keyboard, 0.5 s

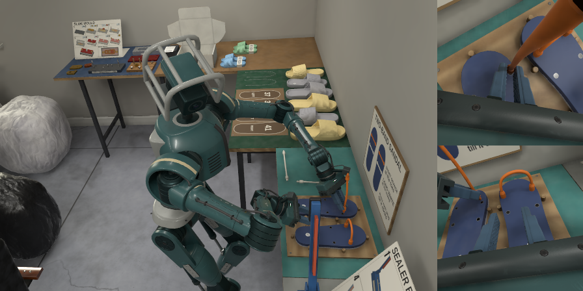R 255 995 861, 90 42 -9, -10 1 -99, 36. L 380 1023 939, 40 79 -46, -78 2 -63, 12. Base. Camera 1088, -5 60 80, 100 9 0

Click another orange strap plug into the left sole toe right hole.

L> a3 f15 s1 x12
